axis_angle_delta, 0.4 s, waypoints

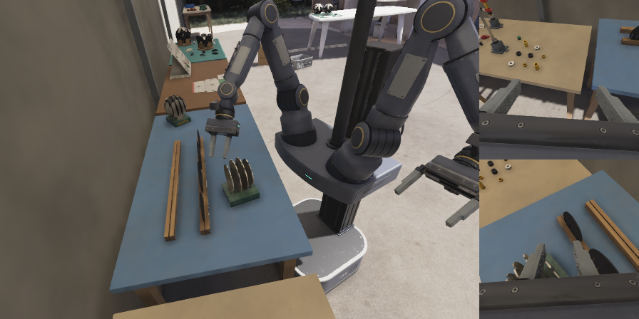R 487 -70 210, 51 50 -70, 70 -72 0, 39. L 190 430 247, 88 -6 -47, -13 -98 -13, 110. Base. Camera 717 562 694, -35 -71 -61, -87 49 -7

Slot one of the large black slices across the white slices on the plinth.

right position: 1.6 -1.1 -0.5; rotation: 0.02 -0.05 -1.00 30.0; gripper: 4.8
left position: 0.0 0.0 0.0; rotation: 0.33 -0.94 -0.05 0.1
base: 0.0 0.0 0.0
